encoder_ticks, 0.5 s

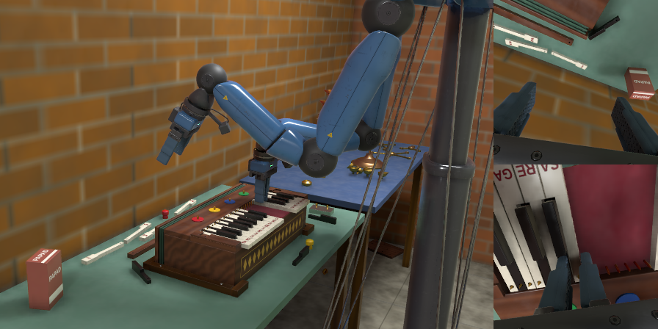R joints -27 -2 104 -1 -101 41, 396 -62 134, 3 -1 -100, 25 97 0, 15. L joints 0 15 114 0 -101 0, 584 217 322, 47 0 -88, 0 100 0, 94. Torso joints 785. Base. Camera 98 1492 677, 21 -94 -27, -97 -23 4
1744,2030,3230,2032,901,2516,15,2050,2218,3345,2049,898,2046,94,785,0,0,2048

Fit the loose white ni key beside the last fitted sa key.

1771,2027,3306,2037,827,2489,15,2049,2218,3345,2048,897,2046,94,785,0,0,2048
